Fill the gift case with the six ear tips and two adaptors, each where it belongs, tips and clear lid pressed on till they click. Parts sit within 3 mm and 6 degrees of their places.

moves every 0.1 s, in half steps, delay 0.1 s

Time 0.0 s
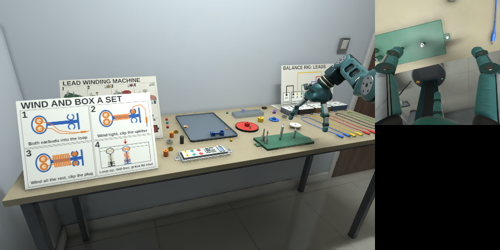C523 R637586466507600506590497456148t500416653i573542653m427542653e632532391

hold
R492496499t500506500i495497500m505497500
R480492498504500502500t500512500i490494500m510494500
R458484494508498505500i490494500m510494500
R433474489513496509500t500509500i491495500m509495500
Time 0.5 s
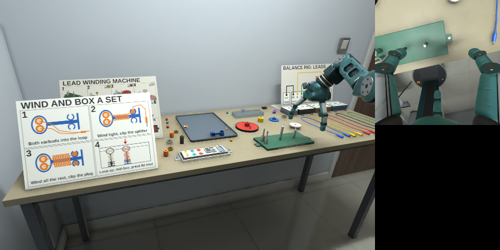C523 R633584466505600509590499456131t500426653i564537653m436537653e631533389

R413464487519494514500t500506500i491495500m509495500
R403460484522492516500t500505500i491495500m509495500
R401460484526492519500t500505500i491495500m509495500
R401462484530492521500t500507500i491495500m509495500
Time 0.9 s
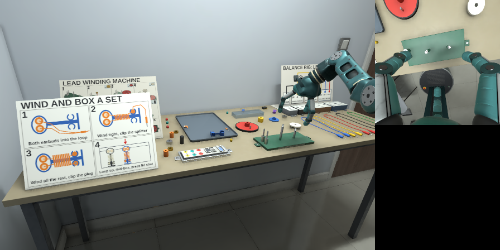C523 R616577464496597522591513461113t500433653i555532653m445532653e627536382

R403464484532490521500t500508500i490495500m510495500
R403466484532490521500t500508500i490494500m510494500
R401468486532492521500t500508500i490494500m510494500
R399472486532492521500t500508500i490494500m510494500
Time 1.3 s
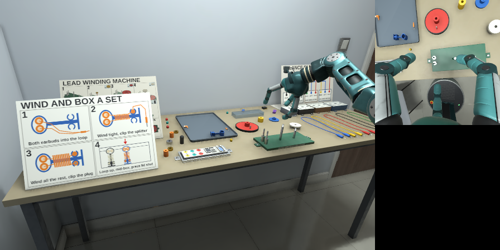C523 R592569461478587545589536474087t500443653i543525653m457525653e622540366

R397476486530492519500t500508500i490494500m510494500
R395482485528494517500t500508500i489494500m511494500
R407488487523494512500t500511500i489494500m511494500
R425496488515496510500t500512500i489493500m511493500
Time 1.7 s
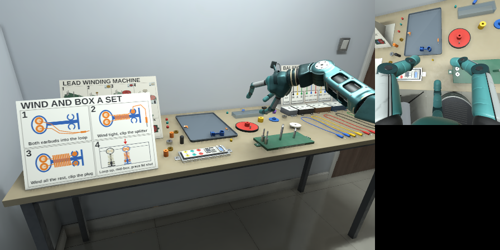C523 R570564458467573560586550486062t500453653i531518653m469518653e621541359

R448500493509498507500t500512500i489493500m511493500
R470502497506498505500t500513499i489493499m512493499
R488500499t500513499i494497499m506497499
Rt500513500i495497500m505497500
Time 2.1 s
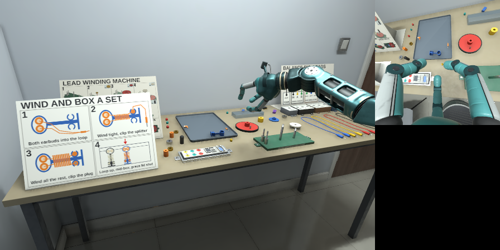C523 R563564458464569562584553490032t500469652i518511652m482510652e621541358

R500500500t500512500m502499500
Rt500502499i495497498m505497498
Rt500500499i499499500m501499500
R500504500t500502500i498499499m502499499
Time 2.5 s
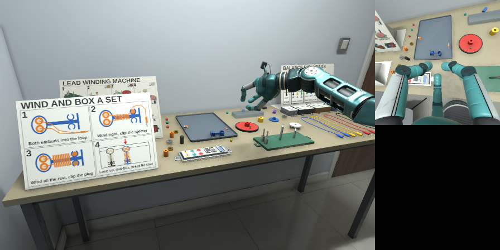C523 R563564458463569562584553490021t500477652i515508652m485508652e621541358

R500514500t500512497i489493495m511494495e500514500
R500528500t500520492i478487486m522487486e500532500
R500542500t500500501i503502501m497502501e500544500
R500552500e500544500
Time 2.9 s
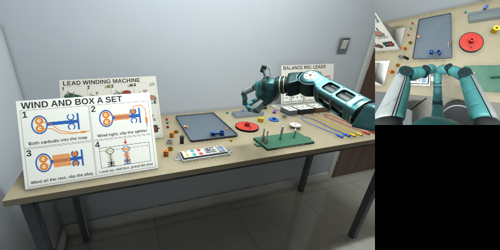C523 R563569458463569562584553490000t500490648i506503648m494503647e621544358

R500554500e500542500
R500546500t500497501e500542500
R500542500e500542500
R500540500e500542500
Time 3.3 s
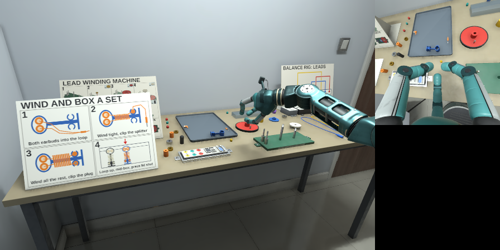C523 R563580458463569562584554490020t500482652i516509652m484509652e621555358

R500542500e500542500
R500540500e500542500
R500542500e500542500
R500542500e500542500
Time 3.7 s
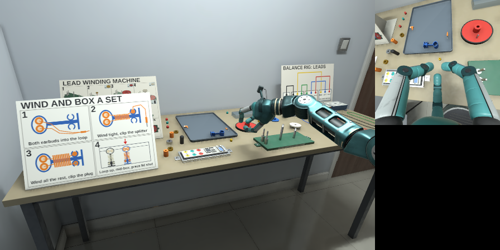C523 R563588458463569562584554490020t500482652i516509652m484509652e621562358

R500540500e500542500
R500532500e500542500
R500518500e500532502
hold
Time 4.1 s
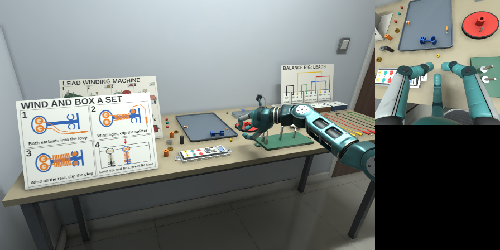C523 R563596458463569562584553490020t500482652i516509652m484509652e621572358

hold
hold
hold
hold
R495506510492500495500
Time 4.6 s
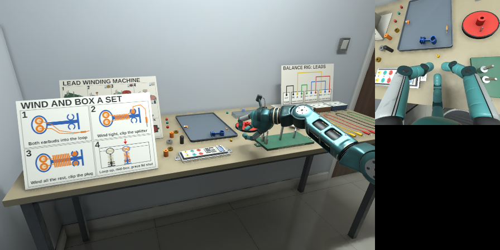C523 R563596458463569562584553490020t500482652i516509652m484509652e621572358

R488510521485500490500
R481510528475500485500
R481512530470500481500
R483510530466500480500
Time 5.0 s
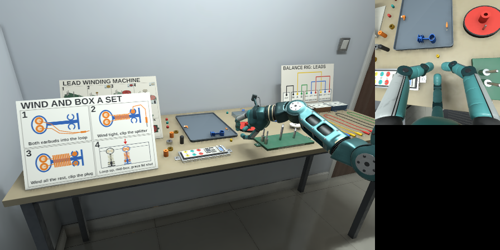C523 R561597461468577555587547485020t500482652i516509652m484509652e618572366

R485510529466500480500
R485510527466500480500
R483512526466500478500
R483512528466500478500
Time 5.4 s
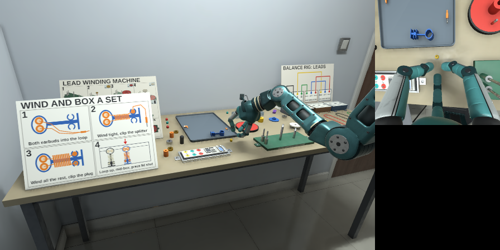C523 R557601467482593531593527475020t500482652i516509652m484509652e608565388

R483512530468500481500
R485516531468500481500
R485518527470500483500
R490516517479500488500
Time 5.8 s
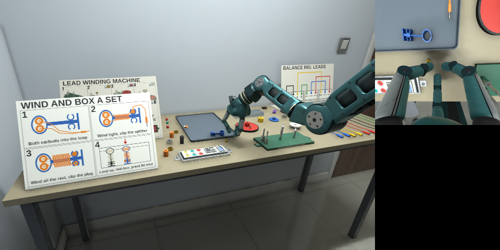C523 R554604473496600507595506471020t500482652i516509652m484509652e600552405

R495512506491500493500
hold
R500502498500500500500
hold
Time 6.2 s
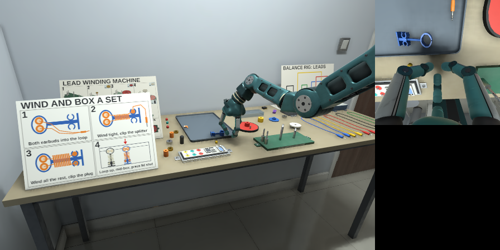C523 R553606474500600500596500470020t500482652i516509652m484509652e598549408

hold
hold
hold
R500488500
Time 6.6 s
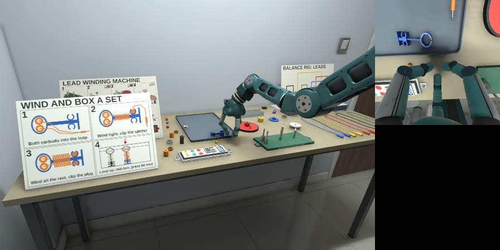C523 R553606474500600500596500470020t500482652i516509652m484509652e598549408

R498474496502500502500
R493470485509500507500
R488476475519498514500
R489486469526498521500
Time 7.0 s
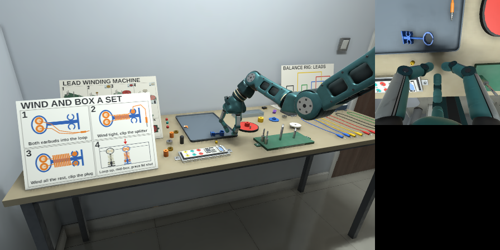C523 R552602472497600505595505471020t500482652i516509652m484509652e600554403

R489494469528498523500
R491500473530498523500
R490502475530498523500
R490504475530498523500
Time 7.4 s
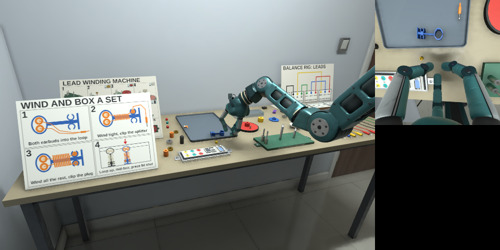C523 R550600467483596523594523474020t500482652i516509652m484509652e605562392

R490504475530498523500
R490502475530498523500
R490502475530498523500
R489504473530498521500
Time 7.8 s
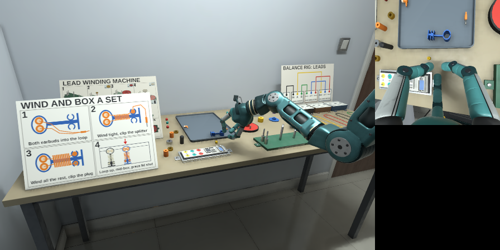C523 R547600462465583544588545484020t500482652i516509652m484509652e613570374

R489504473526500519500
R492502479519500514500
R495502487511500509500
R497502494
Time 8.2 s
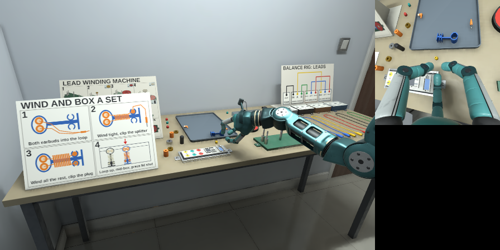C523 R545600458456569557582557493020t500482652i516509652m484509652e617572365

hold
hold
hold
hold
R495504508494500495500
